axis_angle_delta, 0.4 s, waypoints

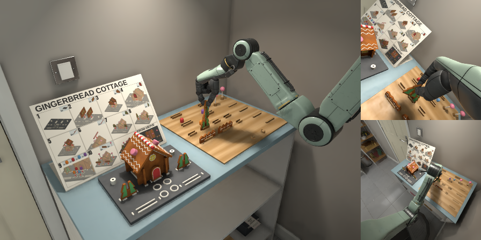R 586 238 164, 5 4 -100, 82 57 6, 0, tips 20 46 148, 22 67 150, 8 54 76, -13 52 68. Camera -253 689 631, 80 -32 -50, -39 -92 -4

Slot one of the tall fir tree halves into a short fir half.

position: -7.8 13.9 4.1; rotation: 0.00 -0.01 1.00 22.6; thumb: 0.1 0.9 -0.2; index: 0.1 -0.9 -0.3; middle: 0.0 0.0 0.0; ring: 0.0 0.0 0.0
